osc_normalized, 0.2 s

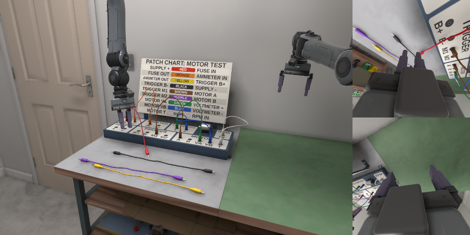R 369 -78 1121, 1 2 -100, 1 -100 -2, 94. L -54 514 972, -15 -26 -95, 86 -52 1, 22. Base. Camera -732 -156 1353, 80 49 -34, 52 -85 1

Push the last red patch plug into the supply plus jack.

[0.000, 0.000, 0.000, 0.000, 0.000, 0.000, -1.00, 0.053, -0.219, -0.043, -0.266, 0.139, 0.162, 0.53, 0.000, 0.000, 0.000]
